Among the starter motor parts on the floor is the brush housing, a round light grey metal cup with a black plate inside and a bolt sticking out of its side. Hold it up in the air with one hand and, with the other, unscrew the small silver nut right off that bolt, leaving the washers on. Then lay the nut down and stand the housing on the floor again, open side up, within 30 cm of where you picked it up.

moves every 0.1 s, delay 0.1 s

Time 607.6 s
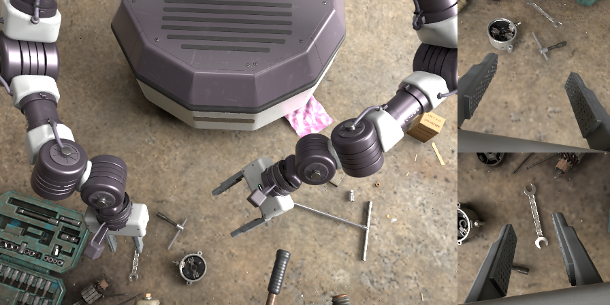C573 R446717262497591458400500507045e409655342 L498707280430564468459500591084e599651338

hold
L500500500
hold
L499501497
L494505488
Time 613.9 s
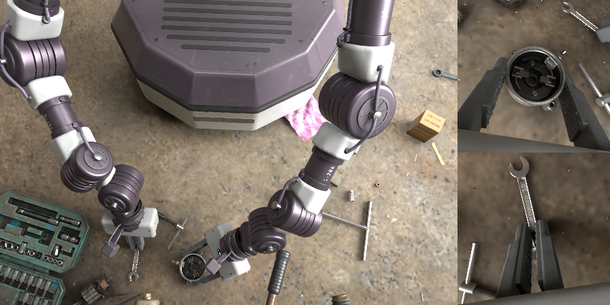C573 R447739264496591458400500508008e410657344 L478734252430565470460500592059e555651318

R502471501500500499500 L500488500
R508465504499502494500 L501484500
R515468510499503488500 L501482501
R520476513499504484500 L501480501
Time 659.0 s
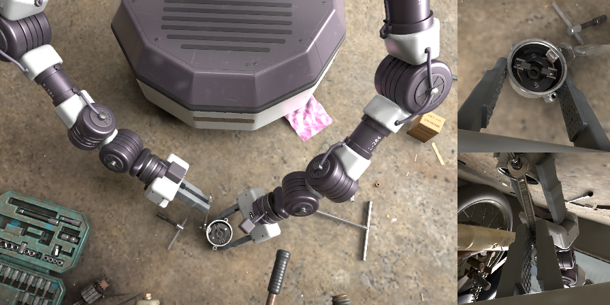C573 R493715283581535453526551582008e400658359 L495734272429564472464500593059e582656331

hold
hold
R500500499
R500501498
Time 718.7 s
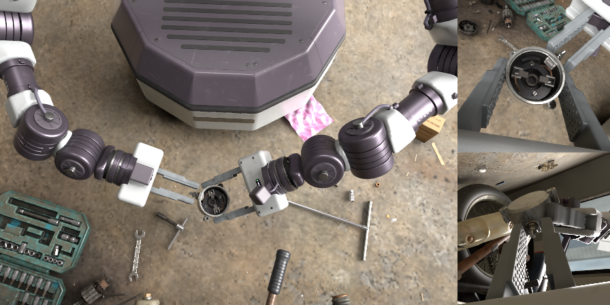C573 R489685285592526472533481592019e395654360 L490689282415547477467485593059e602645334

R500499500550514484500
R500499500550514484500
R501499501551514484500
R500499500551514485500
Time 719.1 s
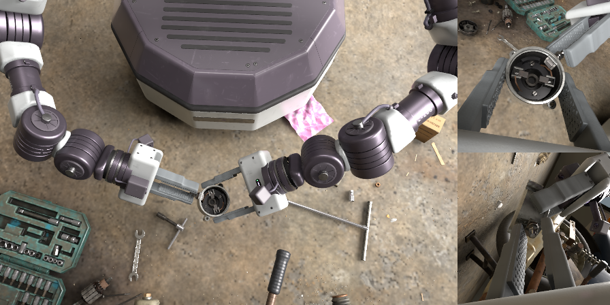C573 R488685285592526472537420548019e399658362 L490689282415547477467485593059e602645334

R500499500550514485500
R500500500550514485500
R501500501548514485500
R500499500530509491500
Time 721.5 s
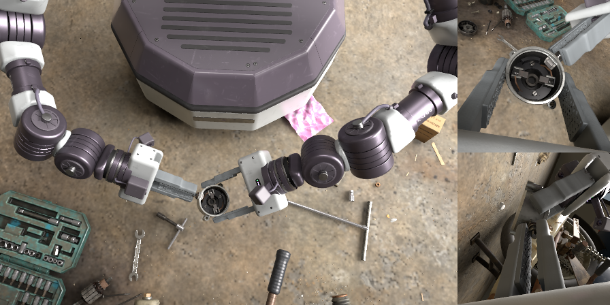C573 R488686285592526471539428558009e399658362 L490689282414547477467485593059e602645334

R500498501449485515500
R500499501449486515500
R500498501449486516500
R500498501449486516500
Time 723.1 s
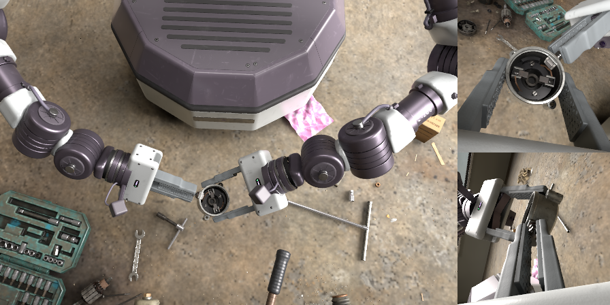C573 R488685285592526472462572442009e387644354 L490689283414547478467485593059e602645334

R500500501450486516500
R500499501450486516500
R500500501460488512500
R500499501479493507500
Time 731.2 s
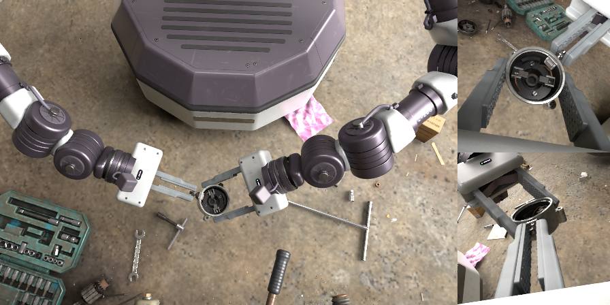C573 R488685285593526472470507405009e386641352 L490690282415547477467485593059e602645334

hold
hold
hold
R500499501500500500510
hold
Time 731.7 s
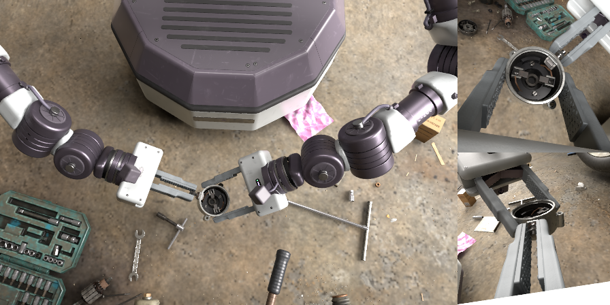C573 R488685285592526472472496404009e385640351 L490690282415547477467485593059e602645333

hold
hold
R500499500504501499500
R500500500511503497500
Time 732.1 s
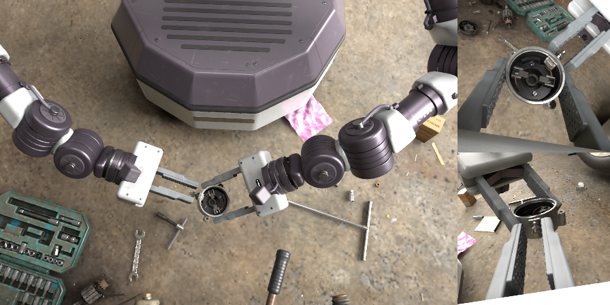C573 R488685285592526472472496404019e385640351 L490689282415547477467485593059e602645333

R500500500523506493500
R500499500537510488500
R500499500547513486500
R501499500550514485500
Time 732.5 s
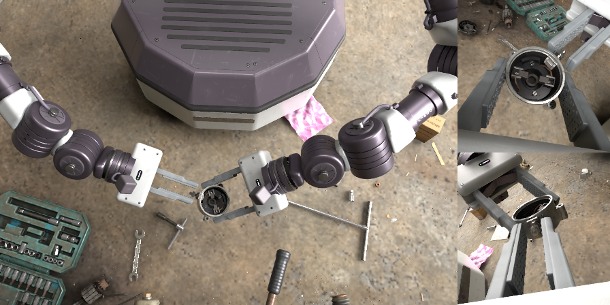C573 R488685285593526472465528411019e386642352 L490689282415547477467485593059e602645334

R501499500550515485500
R500499500550515484500
R500499500551514484500
R500499500551514484500
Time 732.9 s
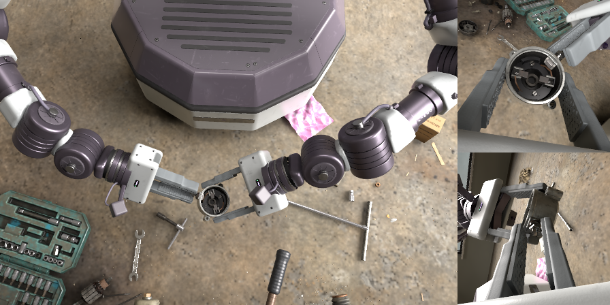C573 R488685285592526472464585461019e388645355 L490689282415547477467485593059e602645334

R500499500551514485500
R500500501551514485500
R500499500550514485500e504506503
R500499500550515485500
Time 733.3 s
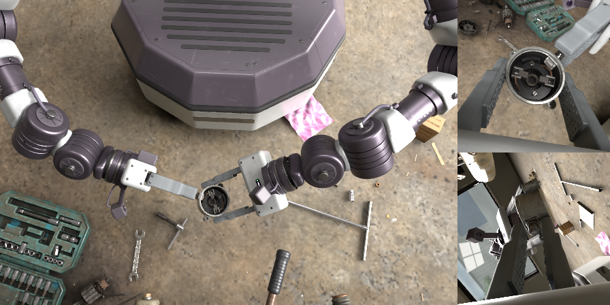C573 R488685285593526472484592535019e390648357 L490689282415547477467485593059e602645334

R500499500550515484500
R501499500550514484500
R500500500551514484500
R500499500550514485500
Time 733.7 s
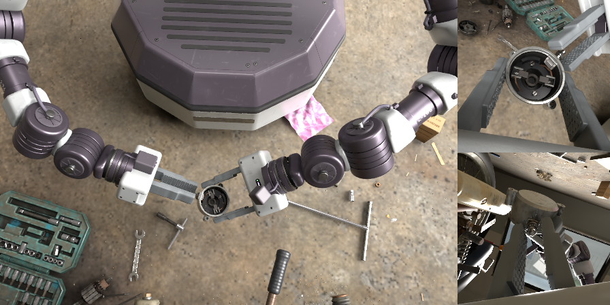C573 R488685285592526472514546588019e392652359 L490689282415547477467485593059e602645333

R500499501550514485500
R501499500550514485500
R501500500551514484500
R500500500551514484500
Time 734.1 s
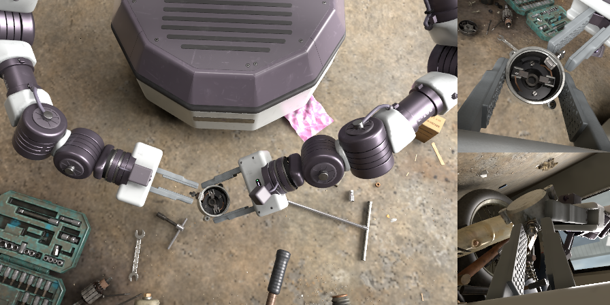C573 R488685285592526472535473590019e395655360 L490689282415547477467485593059e602645333

R500499501550514484500
R500499501550514485500
R500499501550514485500
R500499499551514485500
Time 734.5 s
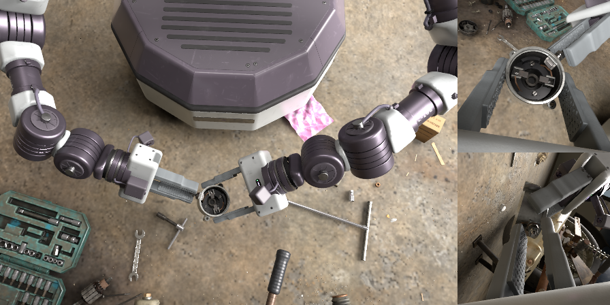C573 R488685285592526472536415539019e399658362 L490689282415547477467485593059e602645333

R500499500551514484500
R500499500550514485500
R501500501540512488500
R500499500520506494500
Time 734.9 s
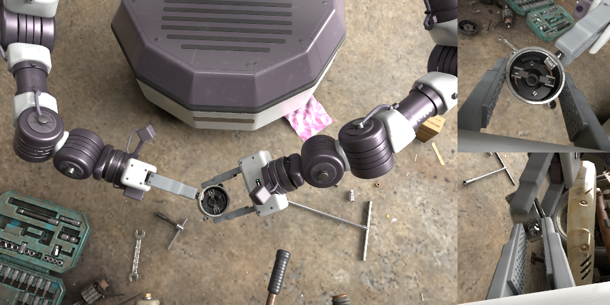C573 R488685285592526472516407466019e404662363 L490689282415547477467485593059e602645333

hold
R500499500500500500500
hold
R500499500500500500481
hold
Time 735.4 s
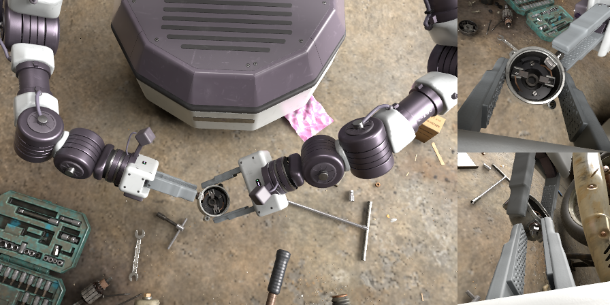C573 R488685285592526472509415449019e405662363 L490689282415547477467485593059e602645333

hold
hold
hold
hold
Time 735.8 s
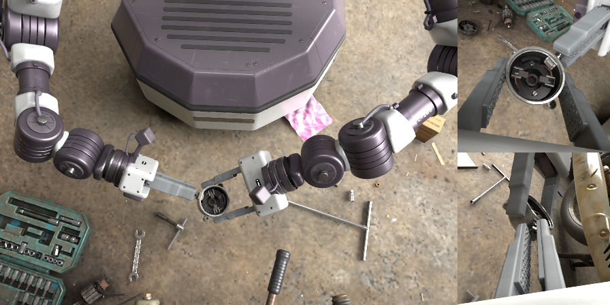C573 R488685285592526472509415449010e405662363 L490689282415547477467485593059e602645333

R500500500498500500500
R500499501492498502500
R499499501484496505500
R499499501470491510500
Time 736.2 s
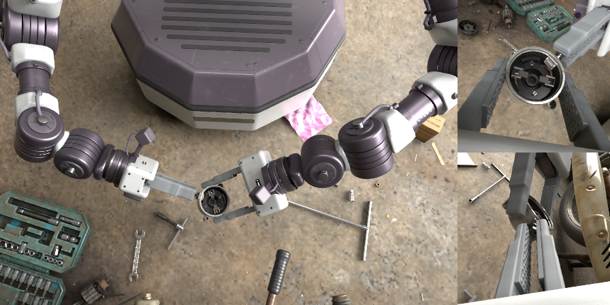C573 R488685285592526472510412453009e405662363 L490690282415547477467485593059e602645333

R499499500457488513500
R499499500451486515500
R499499500450486515500
R500499501450486516500
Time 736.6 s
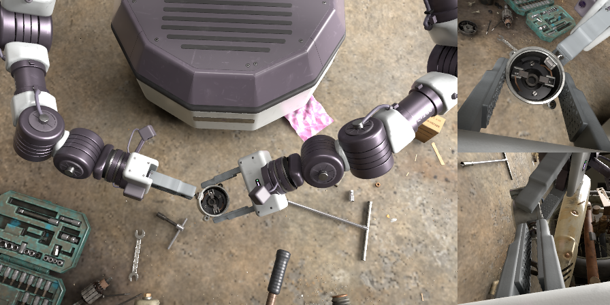C573 R488685285592526472529405507009e401660363 L490689282415547477467485593059e602645333

R500499501449486516500
R500498501449485516500
R500498500450485515500
R500498501449485515500
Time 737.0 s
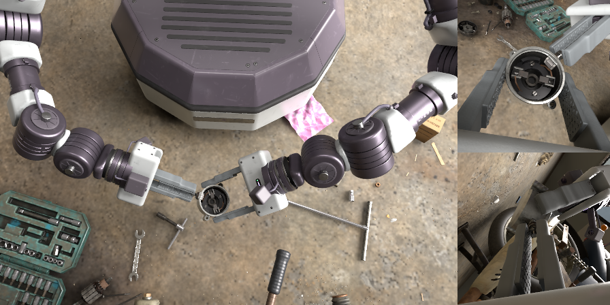C573 R488685285592526472539442572009e397657361 L490689282414546477467485593059e602645334

R500499501449486515500
R500498501449486515500
R500498501449485516500
R500498501449485516500
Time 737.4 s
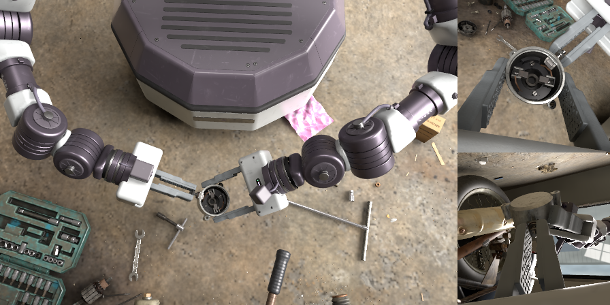C573 R488685285592526472526514596009e394653360 L490689283414546477467485593059e602645334

R500498501449485515500
R500499501449486515500
R500498501449486515500
R500499502449485516500
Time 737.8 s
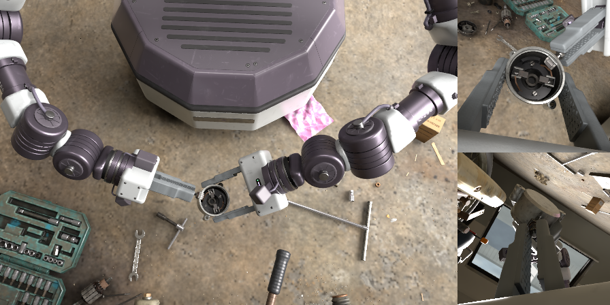C573 R488685285592526472498577563009e391650358 L490689283414546477467485593059e602645334

R500499502449485516500
R501499502450485516500
R500499502450485515500
R500499502449485515500
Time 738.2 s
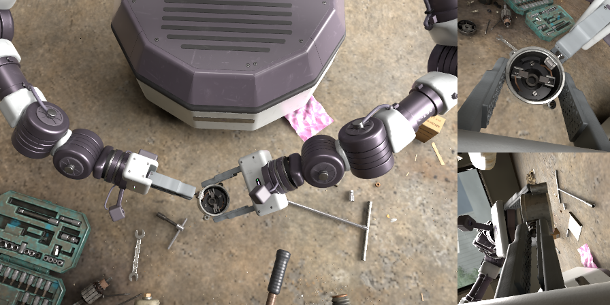C573 R488685285592526472471596494009e388646356 L490690283414547478467485593059e602645334

R500499501449486515500
R500499501449486516500
R500499501450485516500
R500500502450485516500
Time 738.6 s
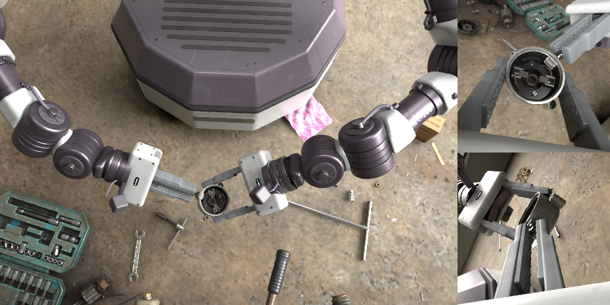C573 R488685285592526472462558428009e386643354 L490690283414547477467485593059e602645334

R500500501453487515500
R500500501470491509500
R500499501488496504500
hold
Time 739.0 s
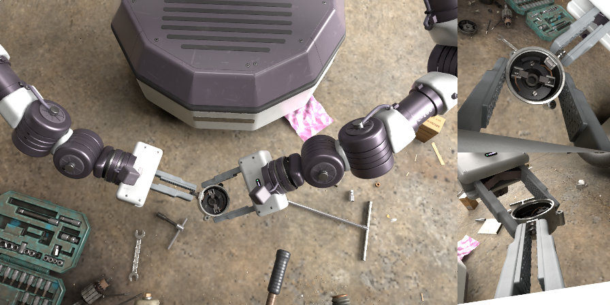C573 R488685285592526472471498404009e385641351 L490690282415547477467485593059e602645333

hold
R500500501
R500500501500500500510
hold
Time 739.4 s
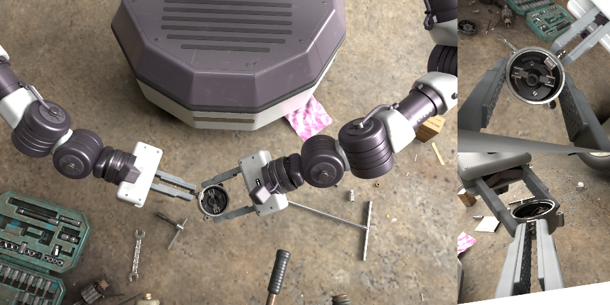C573 R488685285592526472472496404009e385641351 L490690282415547477467485593059e602645333

hold
hold
R500499500504501499500
R500499500511503497500
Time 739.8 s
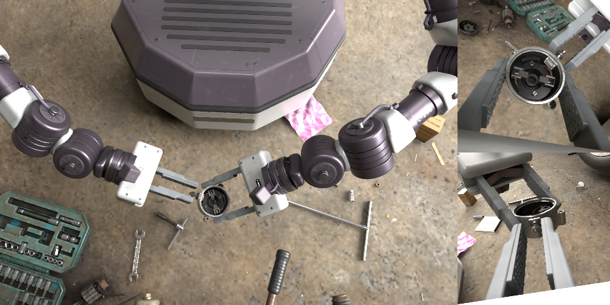C573 R488685285592526472472496404019e385641352 L490689282415547477466485593059e602645333

R501499500523506493500
R501499500537510488500
R500500500546513486500
R500500500549514485500
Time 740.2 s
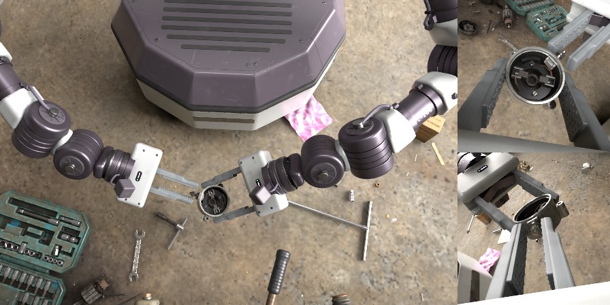C573 R488685285593526472464537414019e386642352 L490689282415547477467485593059e602645333

R500499500550515485500
R500499500550515485500
R500499500550514484500
R500499500551514484500e504505503
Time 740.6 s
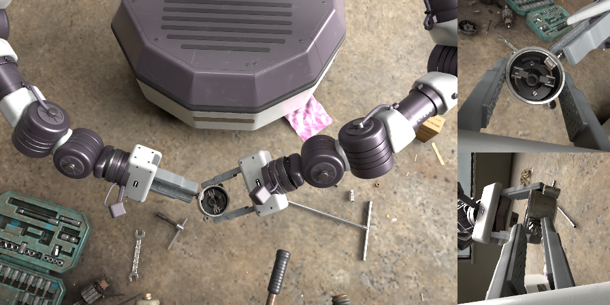C573 R488685285592526472466589470019e388645355 L490689282415547477467485593059e602645333

R500499500551514484500
R500499500551514485500
R500500501551514485500
R500499500551515484500
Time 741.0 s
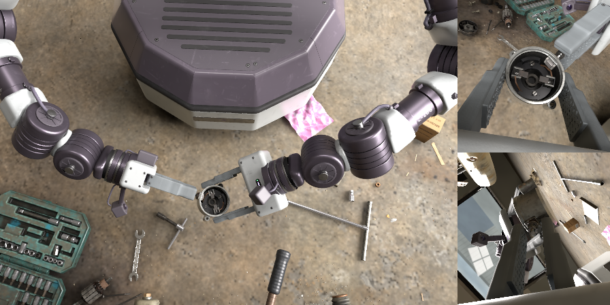C573 R488685285592526472488589543019e389648357 L490689282415547477467485593059e602645333

R501499501550515484500
R501499500550514485500
R500499500551514485500
R500499500550514484500
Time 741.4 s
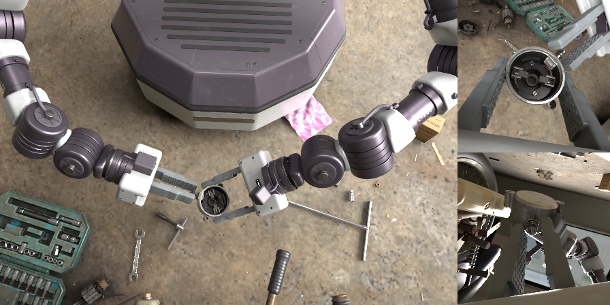C573 R488685285592526472517537591019e392651359 L490689282415547477467485593059e602645334

R500500501550514484500
R500500500550514484500
R500499500550514485500
R500499500551514485500
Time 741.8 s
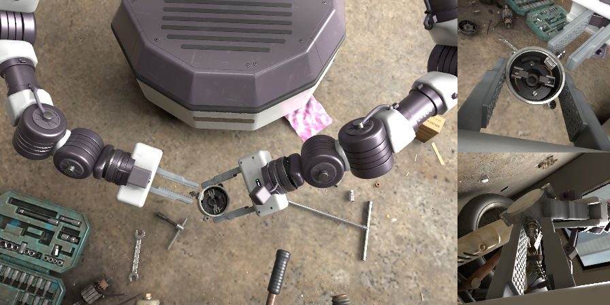C573 R488685285592526472536464586019e395655361 L490689282415547477467485593059e602645333

R501499500550514484500
R500500500551514484500
R500499500551514484500
R500498500550514485500
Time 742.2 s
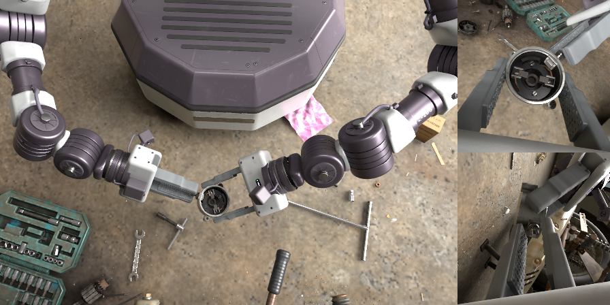C573 R488685285592526472534411530019e399658362 L490689282415547477467485593059e602645333

R501499501551514485500
R500500500551514485500
R500499500539511488500
R500499500520506493500
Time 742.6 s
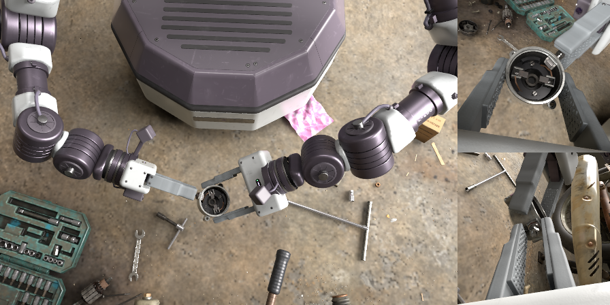C573 R488685285592526472513410458019e404661363 L490689282415547477467485593059e602645333

R500499500505502498500
R500500500
hold
R500499501500500500481
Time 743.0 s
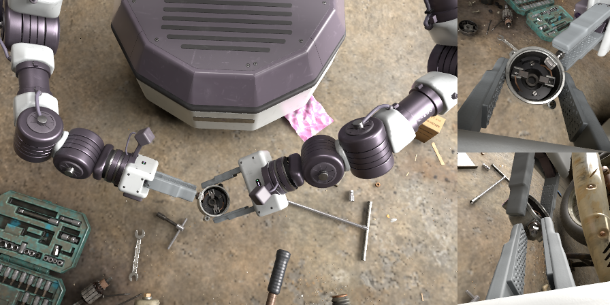C573 R488685285592526472509414449019e405662363 L490689282415547477467485593059e602645333

hold
R500499500
hold
hold
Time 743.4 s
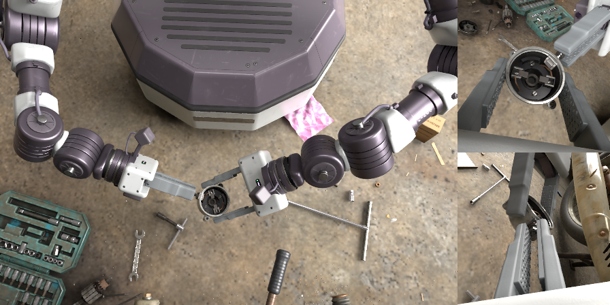C573 R488685285592526472508414449010e405662364 L490690282415547477467485593059e602645333

hold
R500500500499500501500
R499499500493498503500
R499499501484495505500
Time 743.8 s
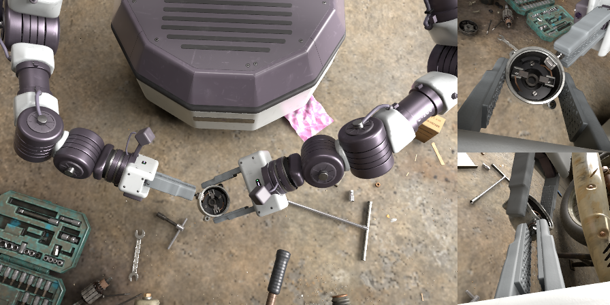C573 R488685285592526472509414450009e405662363 L490690282415547477466485593059e602645334

R499499501469491509500
R499499500457488513500
R499499500451487515500
R500499500450486516500
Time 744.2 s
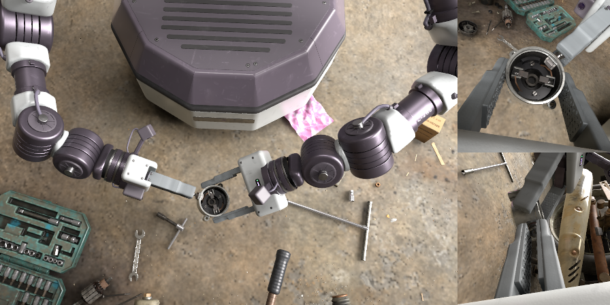C573 R488685285592526472526404497009e402661363 L490689282415547477467485593059e602645333

R500499501449486516500
R500498500449485516500
R500498501449485515500
R500498500448485516500
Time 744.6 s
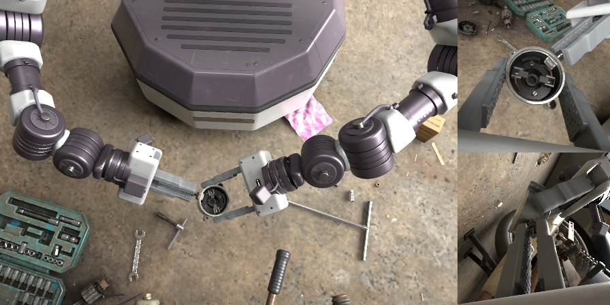C573 R488685285592526472538435565009e398657362 L490689282414546477467485593059e602645334

R500499501448486516500
R500498501449486515500
R500498501450485515500
R500498501449485515500
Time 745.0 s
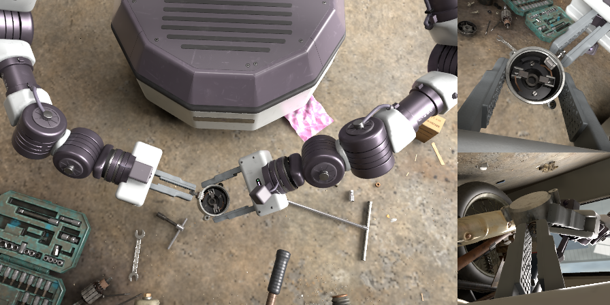C573 R488685285592526471528505596009e394654361 L490689283414546477467484593059e602645334

R500498501450486515500
R500498501449486515500
R500498501449485516500
R501498501449485516500
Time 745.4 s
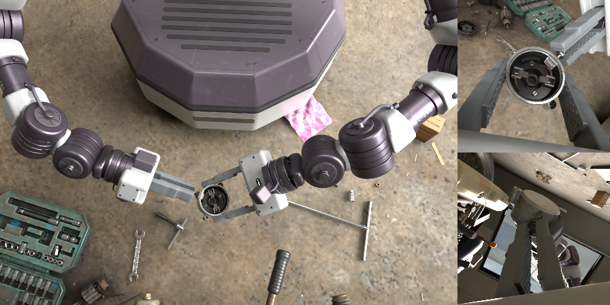C573 R488685285592526471502571570009e391651359 L490689283414546478467484593059e602645334

R501499502449485516500
R501499502449485515500
R500499502449485515500
R500499502449485515500
